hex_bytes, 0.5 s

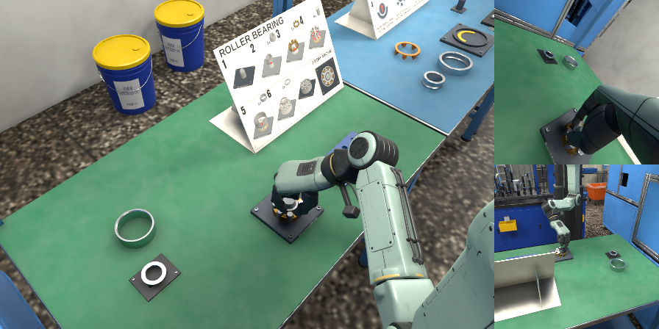R 104 753 520, -1 100 8, -95 -3 30, 5, tips 20 39 148, 22 72 150, 8 54 76, -14 52 68. Camera 818, 0 76 66, 100 -1 0

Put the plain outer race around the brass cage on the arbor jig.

5C484366584A8B7801F157FB7F38027FB8127FE8017EC8858017D2883
